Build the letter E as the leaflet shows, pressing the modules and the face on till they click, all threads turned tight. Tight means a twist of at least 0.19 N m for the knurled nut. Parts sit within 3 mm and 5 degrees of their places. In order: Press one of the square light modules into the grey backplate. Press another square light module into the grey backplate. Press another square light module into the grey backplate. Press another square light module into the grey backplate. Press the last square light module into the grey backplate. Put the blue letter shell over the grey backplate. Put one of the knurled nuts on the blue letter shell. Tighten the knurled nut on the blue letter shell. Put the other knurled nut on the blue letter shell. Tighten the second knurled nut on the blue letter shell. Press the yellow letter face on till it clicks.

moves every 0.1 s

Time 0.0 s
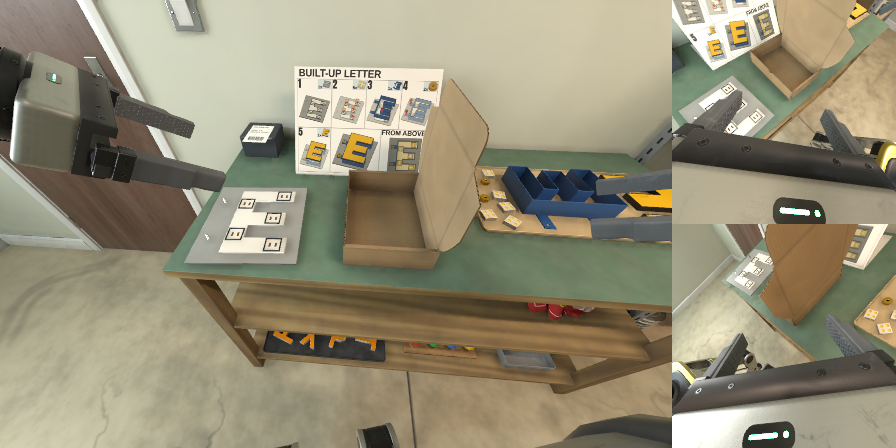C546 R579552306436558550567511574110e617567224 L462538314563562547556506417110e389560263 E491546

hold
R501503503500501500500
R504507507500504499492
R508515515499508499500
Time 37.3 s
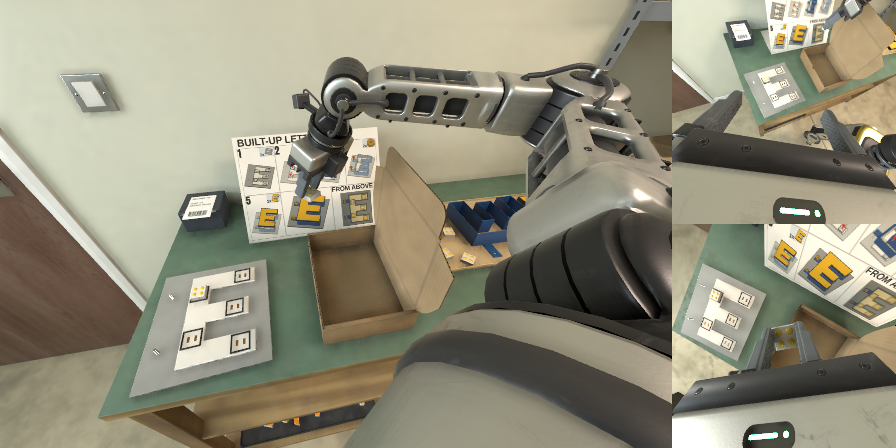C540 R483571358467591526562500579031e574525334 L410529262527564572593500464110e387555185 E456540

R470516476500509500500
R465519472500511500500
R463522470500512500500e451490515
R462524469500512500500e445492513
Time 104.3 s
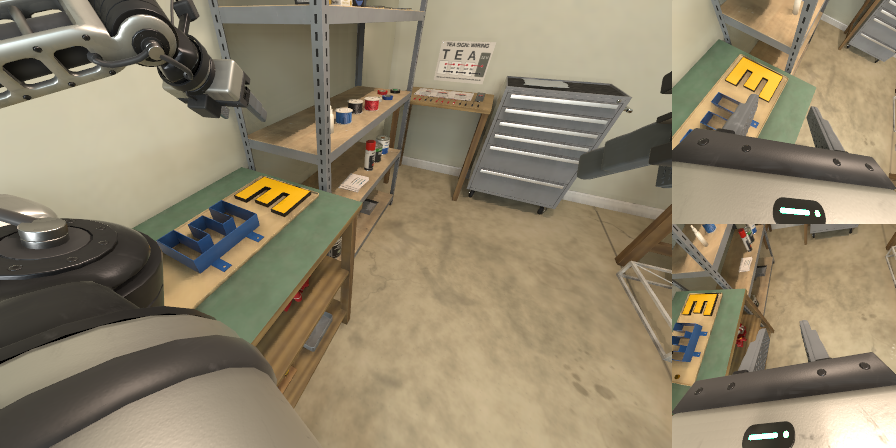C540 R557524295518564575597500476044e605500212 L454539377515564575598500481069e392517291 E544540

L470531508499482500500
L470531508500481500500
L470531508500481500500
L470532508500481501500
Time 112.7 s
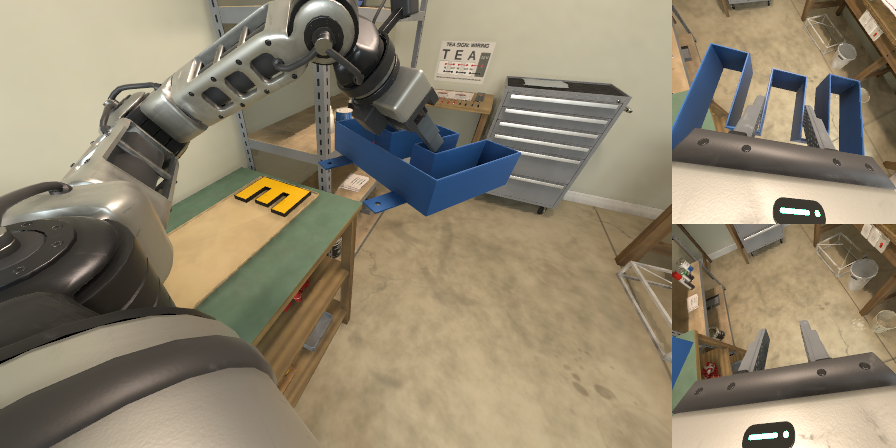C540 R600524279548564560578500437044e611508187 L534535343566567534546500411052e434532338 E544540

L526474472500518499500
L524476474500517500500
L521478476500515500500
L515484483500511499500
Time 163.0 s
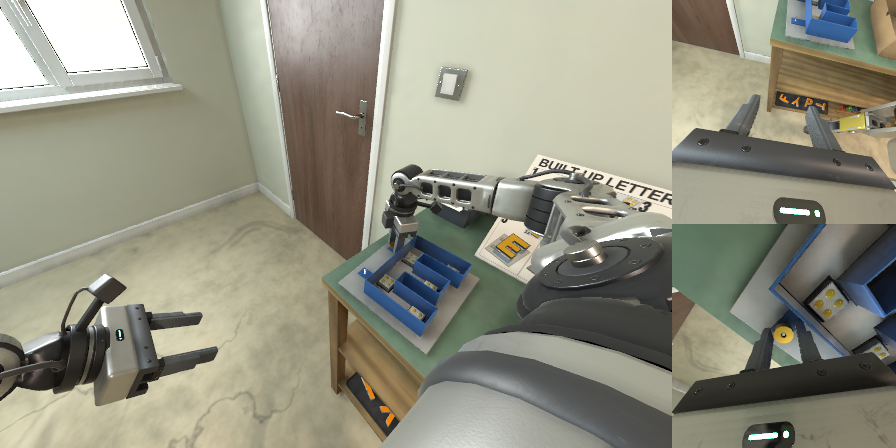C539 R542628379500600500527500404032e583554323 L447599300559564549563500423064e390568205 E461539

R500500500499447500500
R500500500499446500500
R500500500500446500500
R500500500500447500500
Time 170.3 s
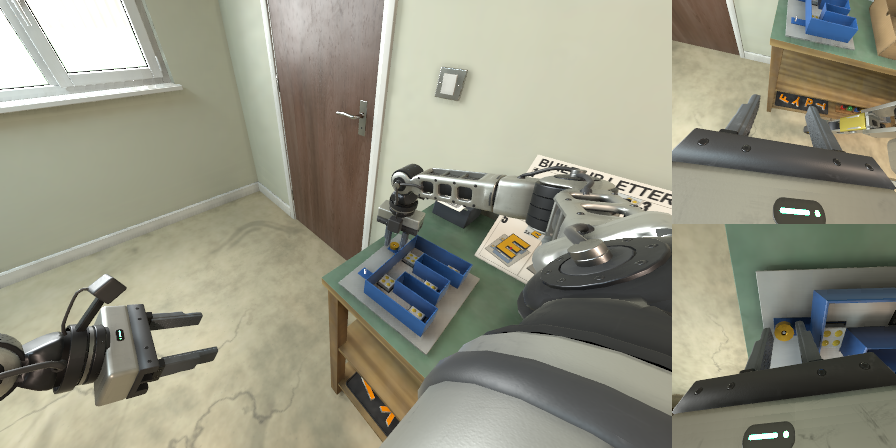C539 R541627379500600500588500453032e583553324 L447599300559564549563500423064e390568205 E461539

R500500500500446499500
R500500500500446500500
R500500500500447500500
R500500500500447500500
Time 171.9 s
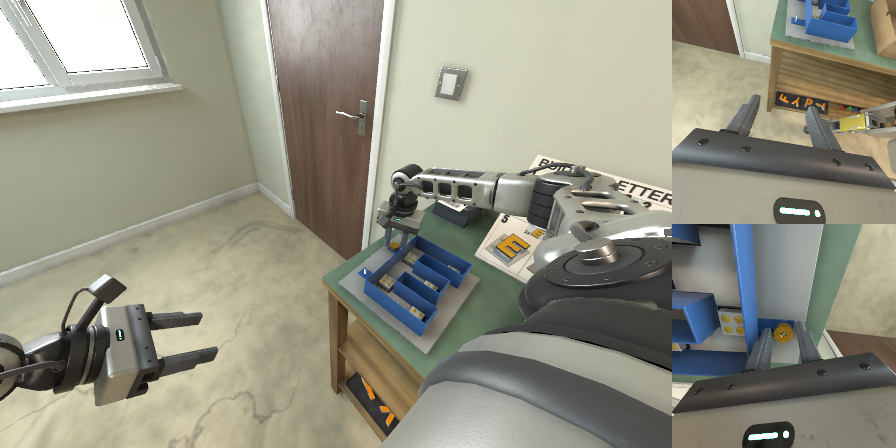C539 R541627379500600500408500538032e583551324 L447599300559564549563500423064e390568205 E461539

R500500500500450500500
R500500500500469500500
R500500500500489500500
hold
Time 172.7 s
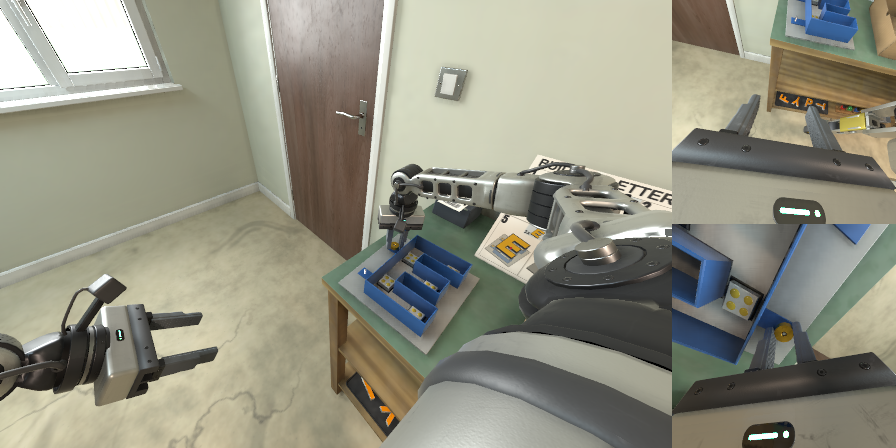C539 R542627379500600500400500508024e583551324 L447599300559564549563500423064e390568205 E461539

R500501500500543500500
R500501500500552500500
R500501500500553500500
R500501500500553500500
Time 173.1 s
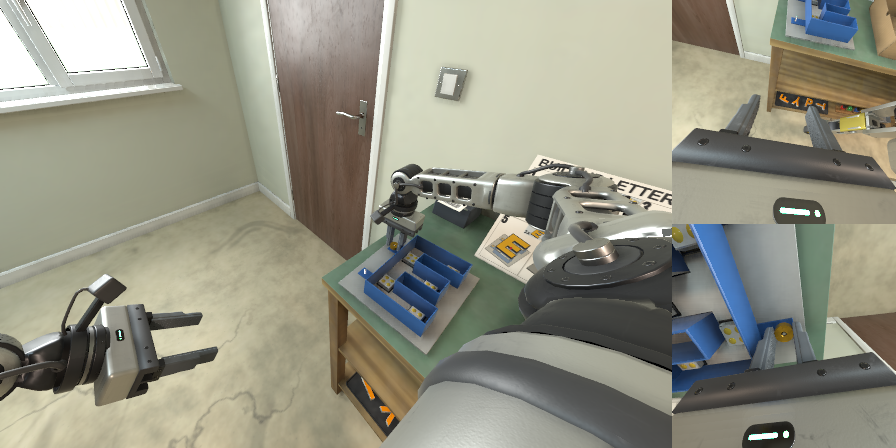C539 R542627379500600500434500575024e583552324 L447599300559564549563500423064e390568205 E461539

R501501500501554500500e500498501
R501501500501554500500
R501501500500554500500
R501501500500554500500
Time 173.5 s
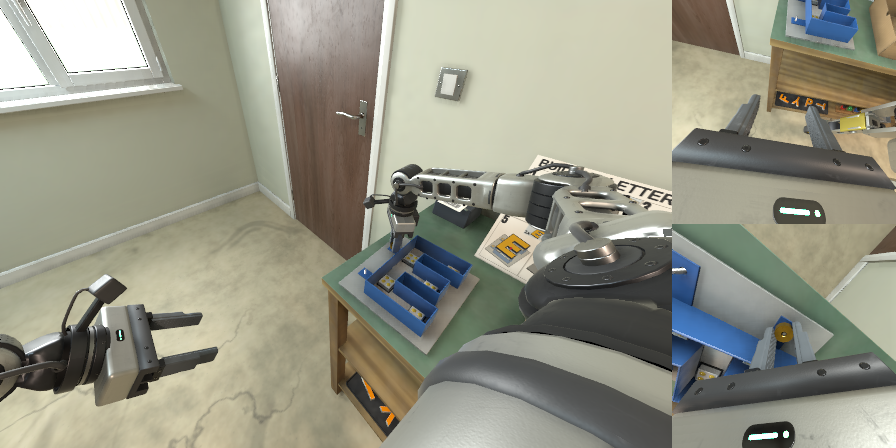C539 R542628380500600500509500600024e583552324 L447600300559564549564500423064e390568205 E461539

R501501500501553500500
R501501500501553500500
R501501499500554500500
R501501499500554500500
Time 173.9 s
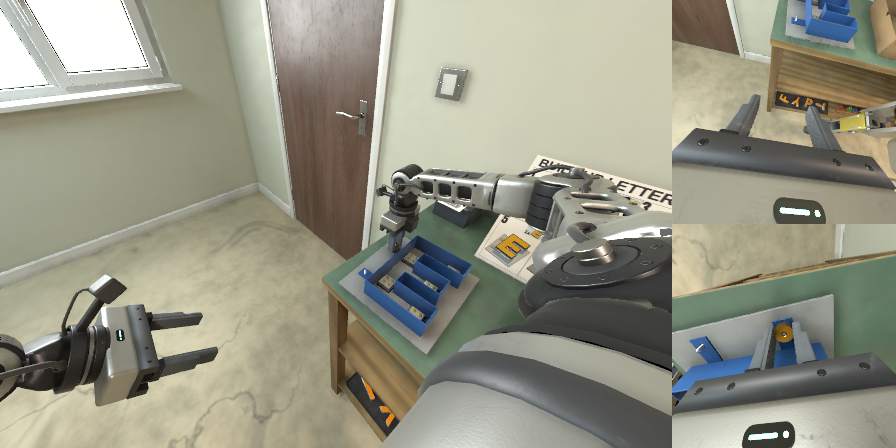C539 R542628380500600500578500562024e583552324 L447600300559564549564500423064e390568205 E461539

R500501499500554500500
R500501499500554500500
R500501499500553500500
R500501499500553500500
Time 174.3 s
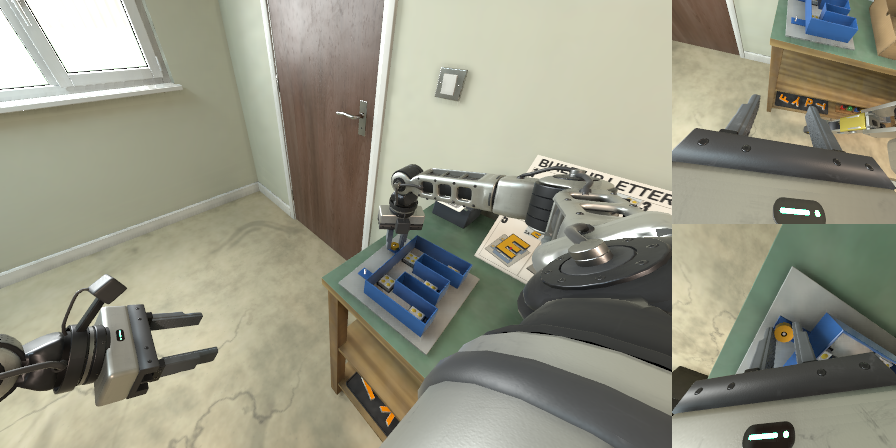C539 R542628380500600500599500486024e583553324 L447600300559564549563500423064e390568205 E461539

R500501499500554500500
R500501499500554500500
R500501499500553500500
R500501499500553500500
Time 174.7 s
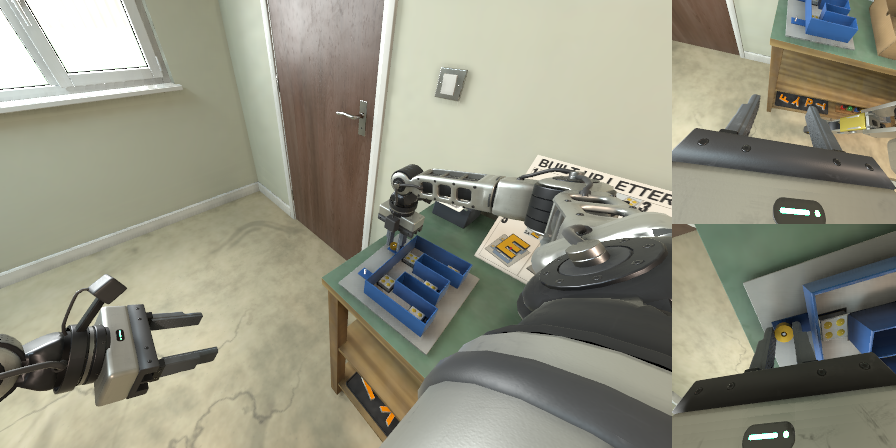C539 R542628380500600500559500419024e583553323 L447600300559564549563500423064e390568205 E461539

R500501499500554500500
R500501499500554500500
R500501499500554500500
R500501500501553500500e500498501
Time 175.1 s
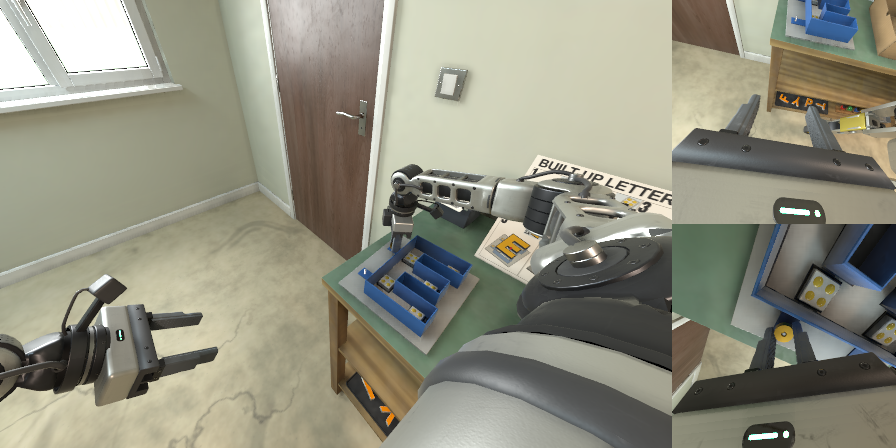C539 R542628379500600500491500400024e583554323 L447600300559564549563500423064e390568205 E461539

R500501500501550500500
R500501500500531500500
R500501500500511500500
hold
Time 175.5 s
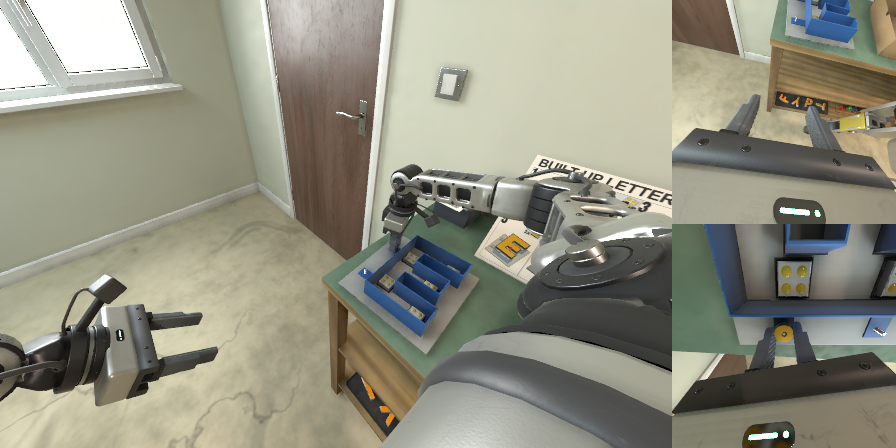C539 R542628380501600500446500416024e583554324 L447600300559564549563500423064e390568205 E461539

hold
R500501500500500500510
R500501500500500500508
hold
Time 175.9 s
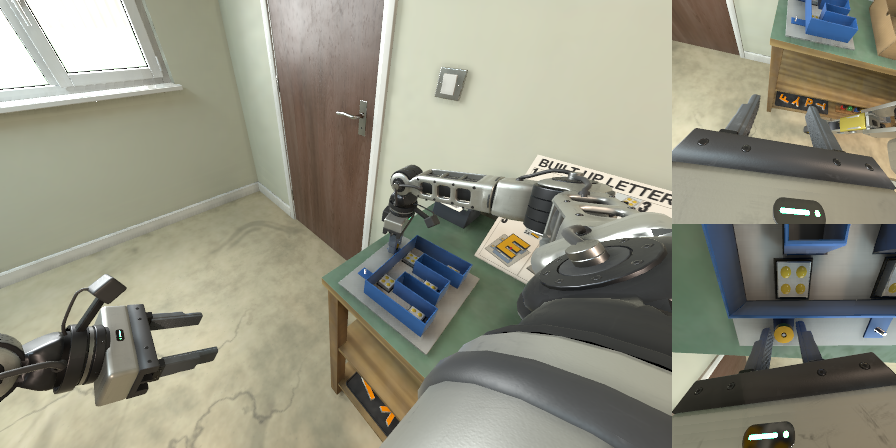C539 R542628379501600500446500416032e583554323 L447600300559564549563500423064e390568205 E461539

hold
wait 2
R500500500500496501500
R500500500500477501500
R500500500500457500500
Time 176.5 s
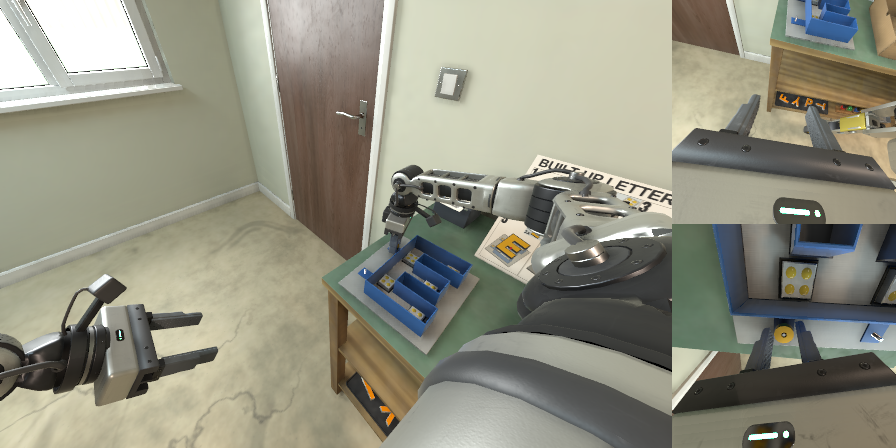C539 R542628379500600500459500409032e583553323 L447600300559564549563500423064e390568205 E461539

R500500500500448500500
R500500500500447500500
R500500500500447500500
R500501500500446500500
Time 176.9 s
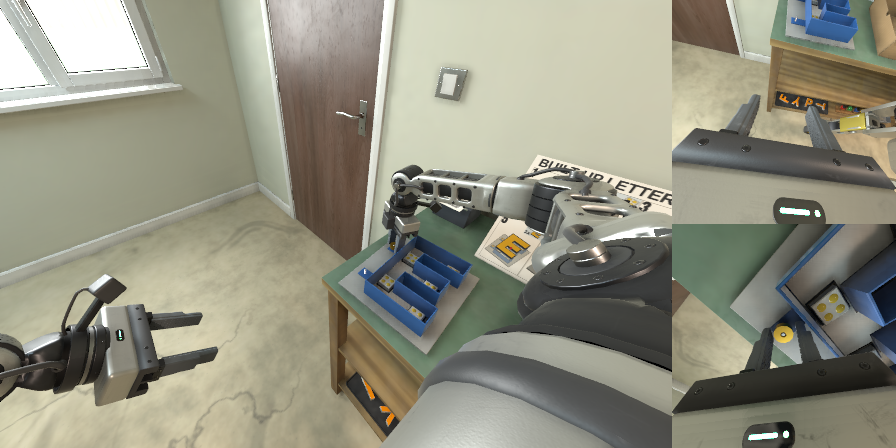C539 R542628379500600500536500407032e583553324 L447600300559564549563500423064e390568205 E461539

R500501500500446500500
R500500500500447500500
R500499501500447500500
R500500501500446500500
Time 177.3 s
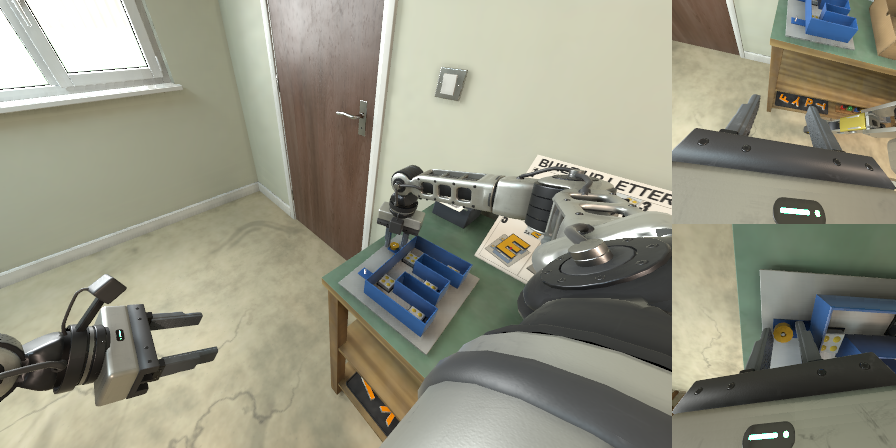C539 R542628379500600500592500461032e583553324 L447600300559564549563500423064e390568205 E461539

R500500500500446500500
R500500499500446500500
R500500500500447500500
R500500500500447500500
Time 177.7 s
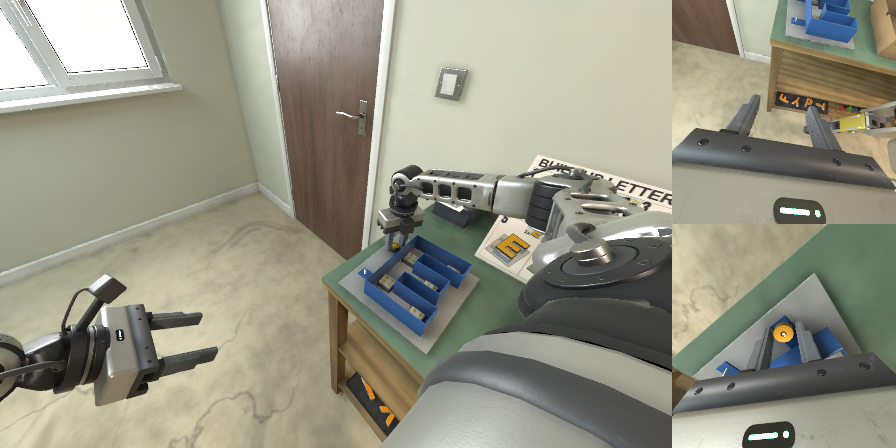C539 R542628379500600500591500540032e583552324 L447600300559564549563500423064e390568205 E461539

R499500500500446500500
R500500500500446500500
R500500500500447500500
R500500500500447500500
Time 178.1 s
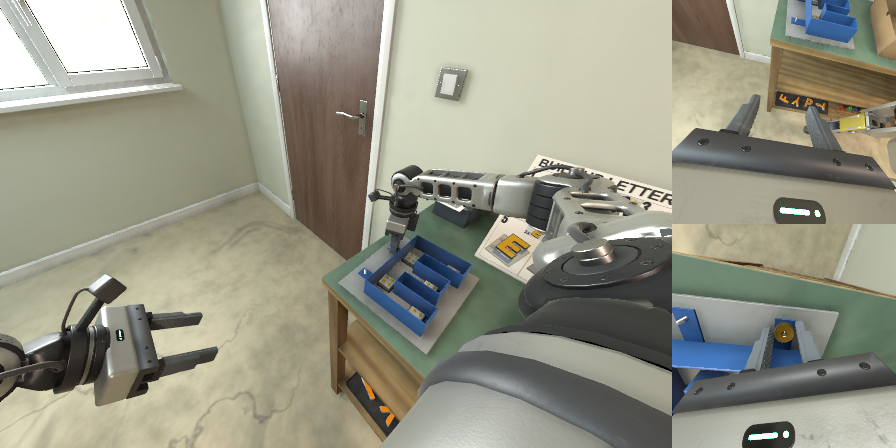C539 R542628379500600500534500594032e583552324 L447600300559564549563500423064e390568205 E461539

R500500500500446500500
R500500500500446500500
R500500500500447500500
R500500500500447500500
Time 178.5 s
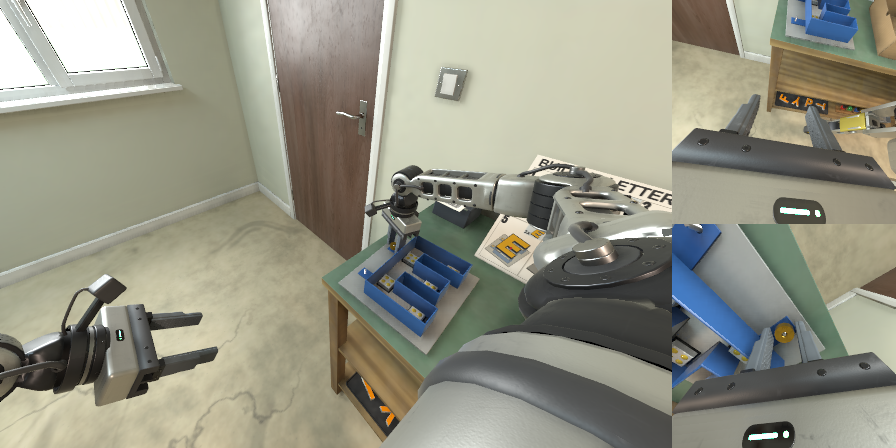C539 R542628379500600501455499590032e583552324 L447600300559564549563500423064e390568205 E461539

R500500500500446500500
R500500500500446500500
R500500500500446499500
R501500500500450499500
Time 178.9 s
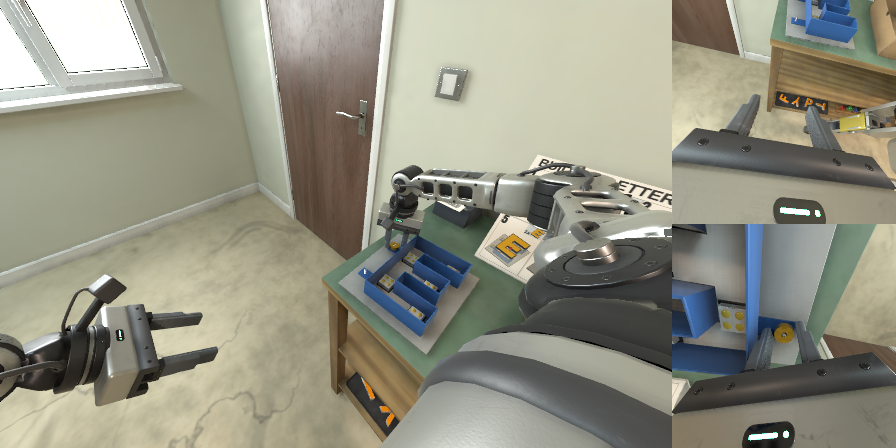C539 R542628379499600501408499539032e583551324 L447600300559564549563500423064e390568205 E461539

R500500500499469500500
hold
R500500500500499500500
R500500500
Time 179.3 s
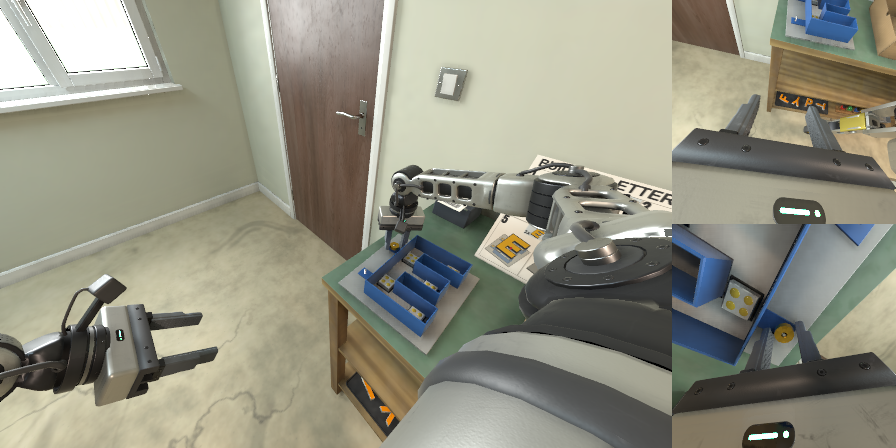C539 R542628379500600500400500502032e583551324 L447600300559564549563500423064e390568205 E461539

R500500500500500500468
hold
R500499500500503500500
R501499500501520500500
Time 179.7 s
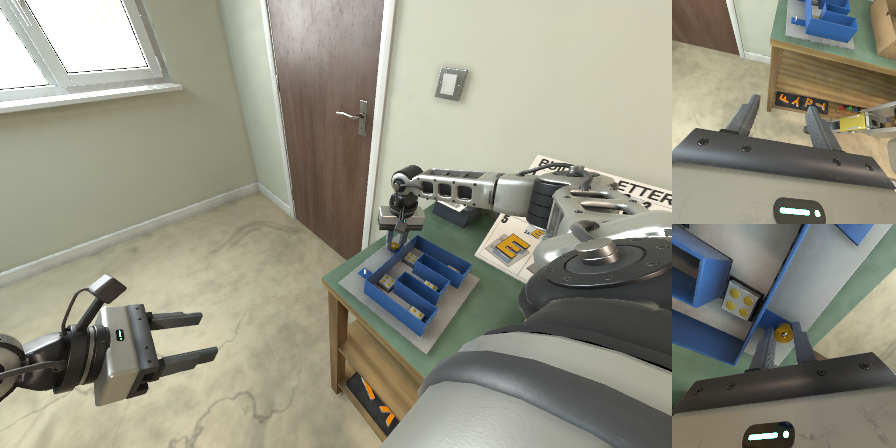C539 R542628379500600500400500502024e583551324 L447600300559564549563500423064e390568205 E461539

R501499500501539500500
R501499500500547500500
R501499500500548500500
R501499500500548500500
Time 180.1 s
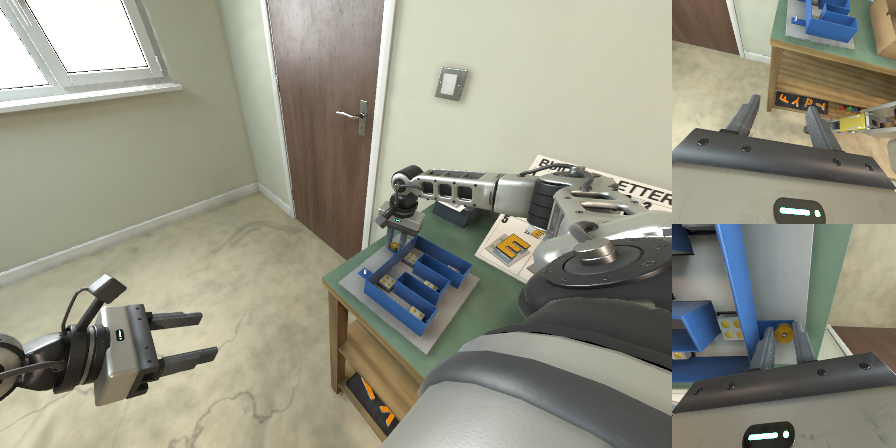C539 R542628379500600500417500555024e583552324 L447600300559564549563500423064e390568205 E461539

R501499500500548500500
R501499500500548500500
R501499500500549500500
R501499500500549500500
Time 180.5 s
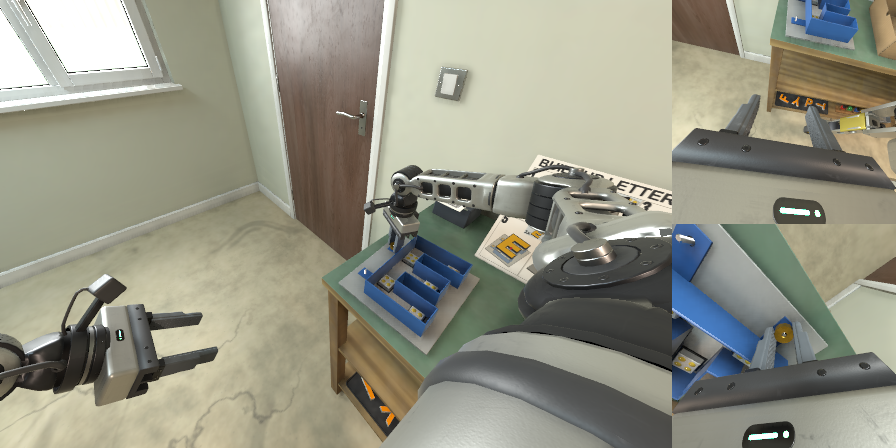C539 R542628379500600500484500599024e583552324 L447600300559564549563500423064e390568205 E461539

R501499500500547500500
R501499500500541500500
R501499500500534500500
R501499499500531500500e501496501
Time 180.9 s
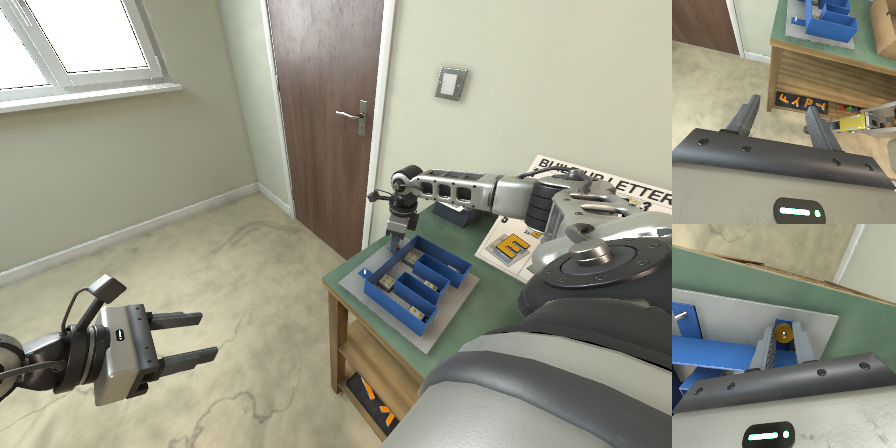C539 R542628379500600500543500590024e583553324 L447600300559564549563500423064e390568205 E461539

R501499499500530500500
R500499500500531500500
R500499500500531500500
R500499500500531500500
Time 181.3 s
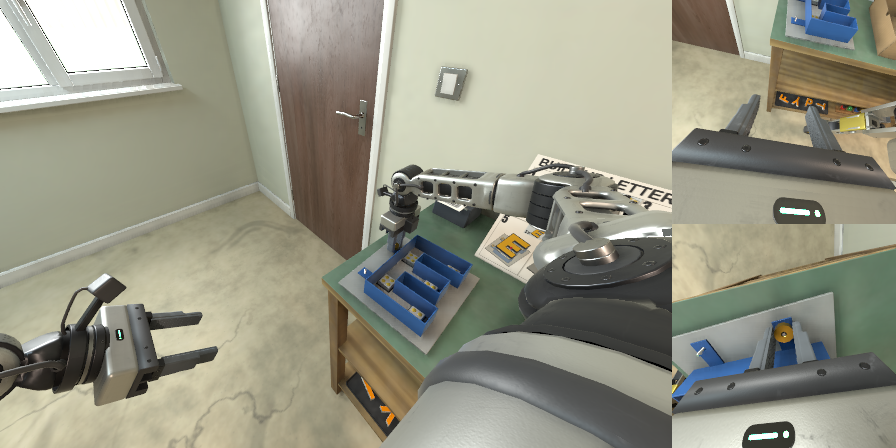C539 R542628379500600500578500563025e583552324 L447599300559564549563500423064e390568205 E461539

R500499500500531500500
R500499500501531500500
R500499500501529500500
R500499500500518500500
